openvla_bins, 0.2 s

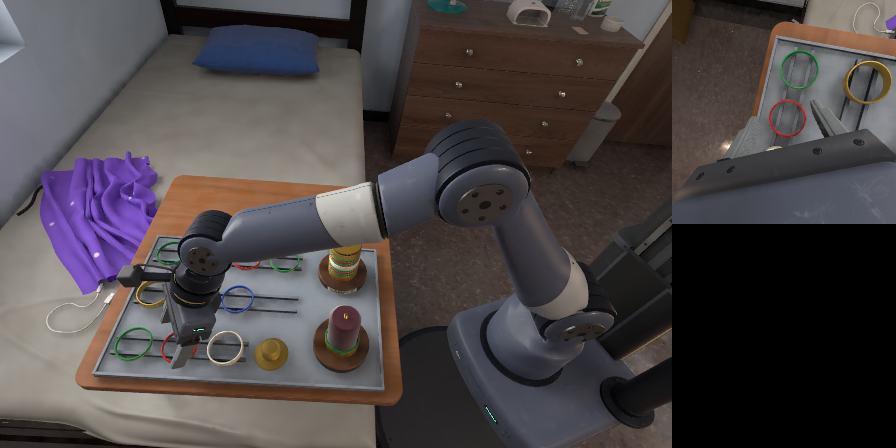R -268 188 602, -46 73 51, -46 -68 57, 75. Base. Camera 644, 7 -67 -74

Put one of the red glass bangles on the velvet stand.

128 135 136 128 128 128 174 128 128 128
